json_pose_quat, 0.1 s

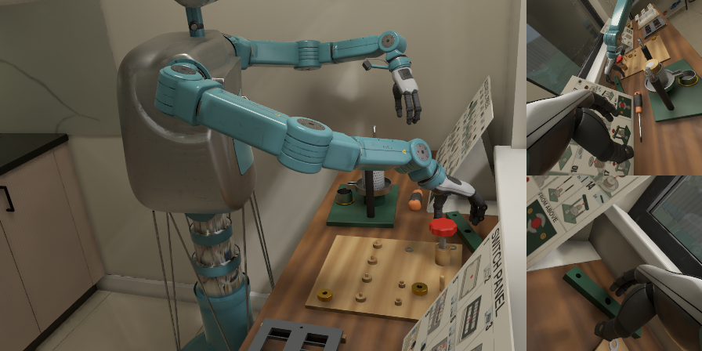R 651 -178 49, 5 3 -100, 99 13 5, 62, tips 15 8 124, 24 85 126, 7 85 125. L 587 190 202, 0 0 -100, -33 94 0, 58, tips 15 -10 125, 24 -83 125, 7 -83 126. Base. Camera 380 -1303 680, -14 91 -39, 99 10 -12
{"right": {"position": [0.651, -0.178, 0.049], "rotation": [0.010, 0.659, 0.752, 0.028], "gripper": 0.062, "thumb": [0.015, 0.008, 0.124], "index": [0.024, 0.085, 0.126], "middle": [0.007, 0.085, 0.125]}, "left": {"position": [0.587, 0.190, 0.202], "rotation": [0.001, 0.169, -0.986, 0.000], "gripper": 0.058, "thumb": [0.015, -0.010, 0.125], "index": [0.024, -0.083, 0.125], "middle": [0.007, -0.083, 0.126]}, "base": [0.000, 0.000, 0.000]}

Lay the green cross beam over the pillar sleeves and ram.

{"right": {"position": [0.653, -0.184, 0.049], "rotation": [0.016, 0.654, 0.756, 0.022], "middle": [0.007, 0.084, 0.125]}, "left": {"position": [0.587, 0.190, 0.203], "index": [0.024, -0.082, 0.125]}}
